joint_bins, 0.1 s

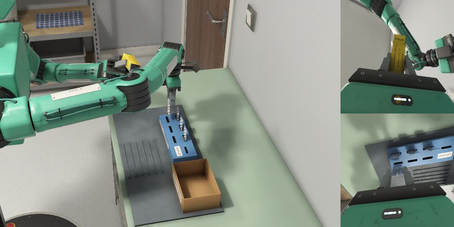R joints 94 -5 -104 60 -79 79 62, 653 125 143, 0 1 -100, 2 -100 -1, 34. L joints 8 39 -22 122 -4 29 87, 503 142 307, 37 -71 59, 90 13 -41, 36. Torso joints 677. Base. Camera 352 -1312 1214, 16 77 -61, 98 -19 2

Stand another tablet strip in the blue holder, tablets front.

127 129 128 129 127 127 128 73 128 128 128 128 128 128 128 72 128 128 128 128
